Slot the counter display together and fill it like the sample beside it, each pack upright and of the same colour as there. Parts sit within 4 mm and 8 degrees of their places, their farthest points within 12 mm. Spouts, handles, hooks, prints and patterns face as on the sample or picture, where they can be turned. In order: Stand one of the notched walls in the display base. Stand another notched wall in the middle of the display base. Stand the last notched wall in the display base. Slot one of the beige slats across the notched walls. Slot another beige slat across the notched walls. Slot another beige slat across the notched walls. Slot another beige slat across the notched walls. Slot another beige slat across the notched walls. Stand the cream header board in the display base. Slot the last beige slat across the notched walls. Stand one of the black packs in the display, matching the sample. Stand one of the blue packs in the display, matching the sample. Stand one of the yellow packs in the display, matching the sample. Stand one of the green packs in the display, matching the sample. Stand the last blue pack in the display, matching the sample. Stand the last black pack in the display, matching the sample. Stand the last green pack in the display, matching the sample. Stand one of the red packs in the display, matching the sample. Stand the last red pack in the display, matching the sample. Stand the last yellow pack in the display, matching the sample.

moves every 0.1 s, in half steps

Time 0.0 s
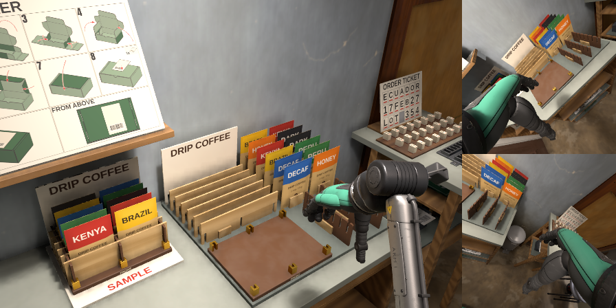C531 R651623454500600500462500593096t515488623i521606624m504606625r487607622l472604602e743596446 L551631399500600500538500407096t515512623i521394624m504394625r487393622l472396602e567639314

hold
B501502501
B505505503
B511511506
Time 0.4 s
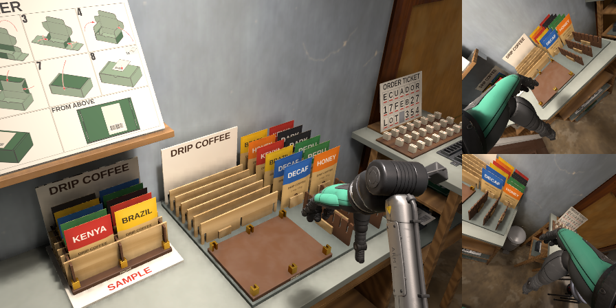C531 R650623454499600500462500592096t515488623i521606624m504606625r487607622l472604602e741596447 L550631399499600501538501408096t515512623i521394624m504394625r487393622l472396602e566639313

B517517509
B523523512
R493502502 L493504502 B527528514
B531533517
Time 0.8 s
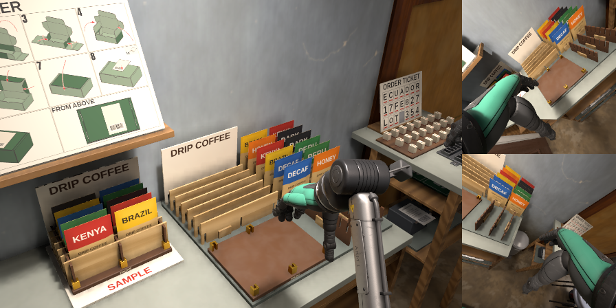C531 R633623458499600499459500591096t515488623i521606624m504606625r487607622l472604602e727596453 L535631399500600500541500409096t515512623i521394624m504394625r487393622l472396602e555639314

B535537519
B538540521
B540542521
B541544522
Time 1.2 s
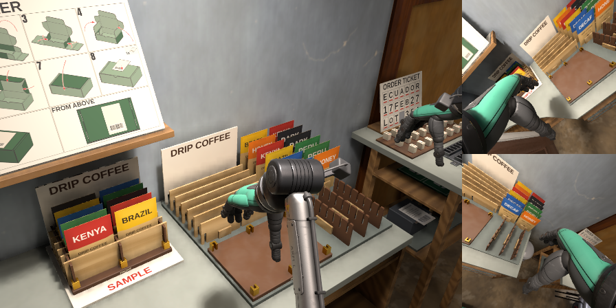C531 R604623462500600499453500588096t515488623i521606624m504606625r487607622l472604602e700596463 L510631398500600500547500412096t515512623i521394624m504394625r487393622l472396602e537638314

B543545523
B543545524
B542544523
B540542522
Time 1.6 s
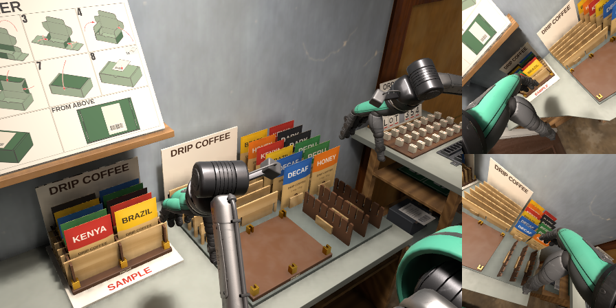C531 R573623466500600499447500585096t515488623i521606624m504606625r487607622l472604602e668596472 L483632395500600500552500415096t515512623i521394624m504394625r487393622l472396602e515638313

B538540521
B535537519
B531533517
B527528515
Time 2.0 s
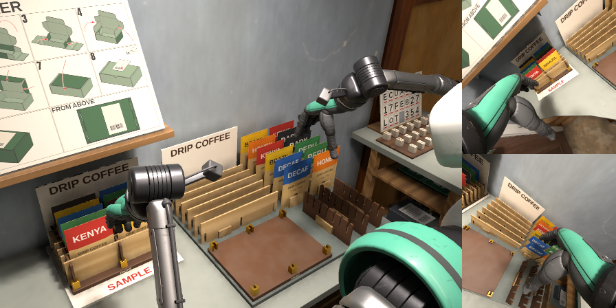C531 R547623467500600499443500582096t515488623i521606624m504606625r487607622l472604602e641596479 L461632391500600500557500418096t515512623i521394624m504394625r487393622l472396602e497638312

B523523513
B518518509
B512513506
B506507503
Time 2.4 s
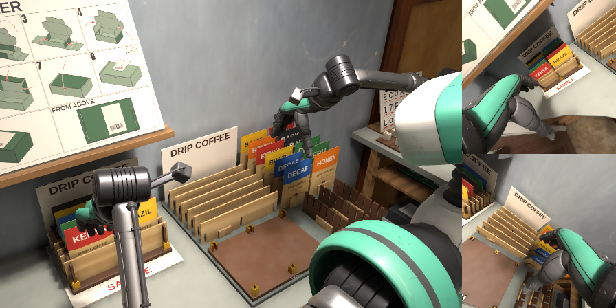C531 R535623467500600499441501581096t515488623i521606624m504606625r487607622l472604602e627596481 L451632390500600500559500419096t515512623i521394624m504394625r487393622l472396602e488638310

hold
hold
hold
hold
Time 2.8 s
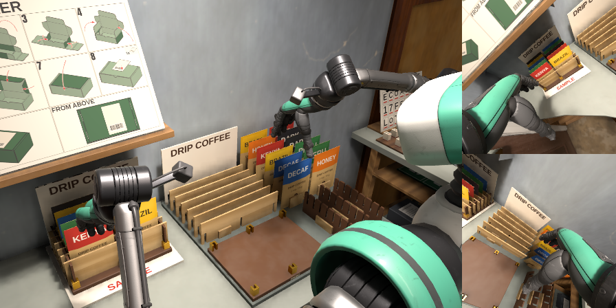C531 R536623466500600499441500581096t515488623i521606624m504606625r487607622l472604602e626596481 L452631389500600500559501419096t515512623i521394624m504394625r487393622l472396602e487638310

hold
hold
hold
hold
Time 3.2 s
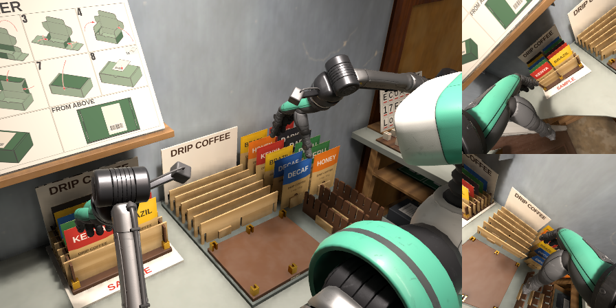C531 R535623466500600499441500581096t515488623i521606624m504606625r487607622l472604602e626596481 L452631389500600500559500419096t515512623i521394624m504394625r487393622l472396602e487638310

E497503
E482521
E459547
E439571
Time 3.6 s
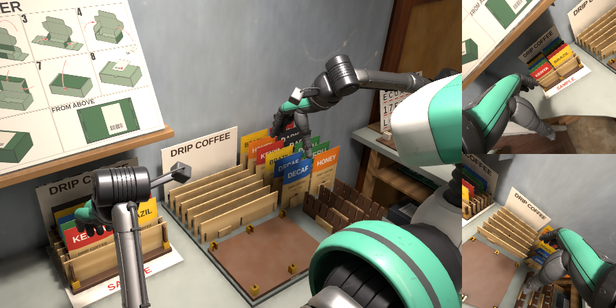C531 R535623466500600499441500581096t515488623i521606624m504606625r487607622l472604602e626596481 L452631389500600500559500419096t515512623i521394624m504394625r487393622l472396602e487638310

E435576
E451558
hold
hold
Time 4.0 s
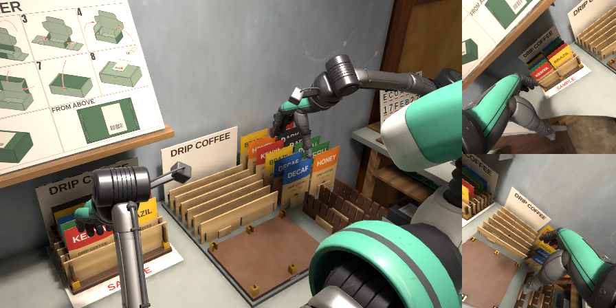C531 R535623466500600499441500581096t515488623i521606624m504606625r487607622l472604602e626596481 L452631389500600500559500419096t515512623i521394624m504394625r487393622l472396602e487638310

hold
hold
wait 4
Li501500500r500516501l500505502
Li502500500m501500500r500544493l502529507
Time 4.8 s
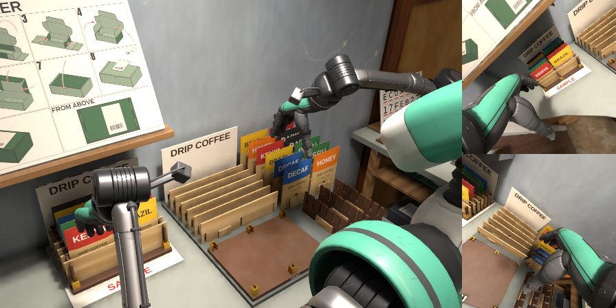C531 R535623466500600499441500581096t515488623i521606624m504606625r487607622l472604602e626596481 L452631389500600500559500419096t515512623i521394624m504394625r488396622l472397603e487638310

Lm502500500r502563465l506558492
Li502500500r503549448l507559464
Lr502521456l505535455
Lr501504479l501509468
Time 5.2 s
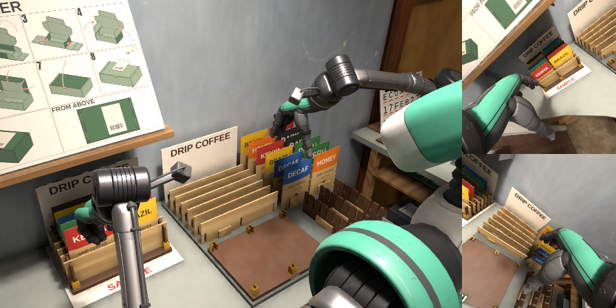C531 R535623466500600499441500581096t515488623i521606624m504606625r487607622l472604602e626596481 L452631389500600500559500419096t515512623i523395624m506394625r490460581l479460584e487638310

Lr500501496l500500488
Lr500500498
Lr500500496l501499496
Ri501500500m501500500r500484501l500495502 Lr500500498l501500498
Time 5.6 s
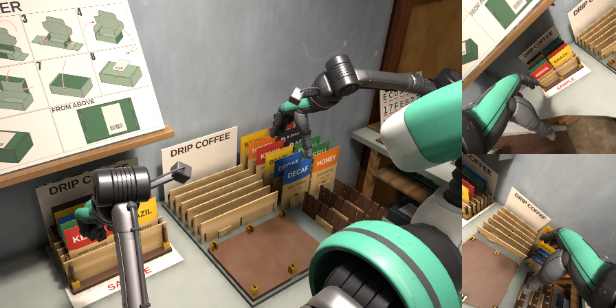C531 R535623466500600499441500581096t515488623i521606624m504606625r487607622l472604602e626596481 L452631389500600500559500419096t515512623i524395624m506394625r490460570l479462563e487638310

Ri502500500r500456492l502471507 Lr500500498l501500498
Rm502500500r502437465l506442492 Lr500500499l500500499
Ri502500500r503451448l507441464
Rr502477456l505465455
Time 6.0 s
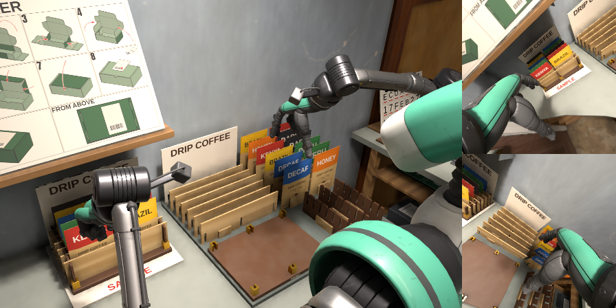C531 R535623466500600499441500581096t515488623i523605624m506606625r489543591l477547596e626596481 L452631389500600500559500419096t515512623i524395624m506394625r490460567l479461560e487638310

Rr501496479l501492465
Rr500500495l500500488
Rt500501500i500496501m500498500r500501496l501501494 Lt500498500i500504501m500502500
R504496518502500501500t500507501i500490501m500493500 Lt500493501i500510501m500507500
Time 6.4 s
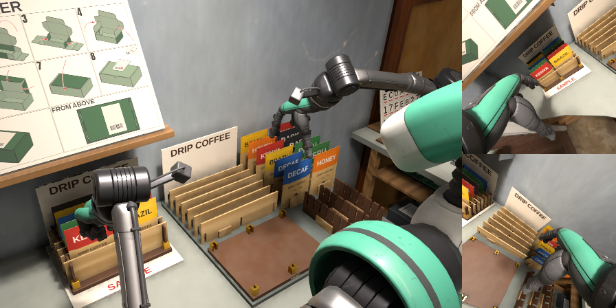C531 R535623466500600499441500581096t515488623i524604625m506606625r490540569l479539562e626596481 L452631389500600500559500419096t515512623i524395625m506394625r490460567l479461560e487638310

R509494539503500502500t500511501i500486501m500488500 Lt500489501i500514501m500512500
R516490566505500504500t500515501i500488500m500488500 Lt500485501i500512500m500512500
R519486586506500505500t500513500i500489500m500488500 Lt500488500i500511500m500512500
R522484600508500506500t500512500i500489500m500488500 Lt500488500i500511500m500512500
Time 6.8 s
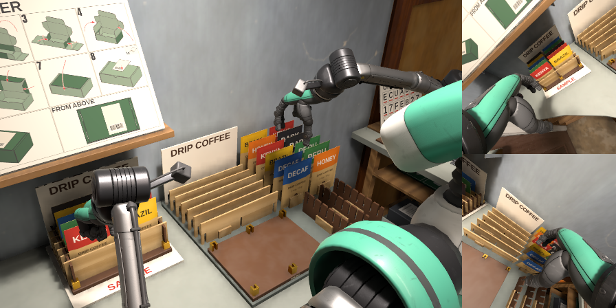C531 R538621479497600503441496581072t515503624i524589626m506592625r490540566l479540559e632598482 L452631389500600500559500419072t515497624i524411626m506408625r490460567l479461560e487639310

R524484604510500507500t500513500i500489500m500488500 Lt500488500i500512500m500512500
R523484601510500507500t500514500i500489500m500488500 Lt500487500i500511500m500512500
R521484597508502506500t500511500i500488500m500488500 Lt500489500i500512500m500512500
R517488582508502506500t500510500i500487500m500488500 Lt500490500i500512500m500512500
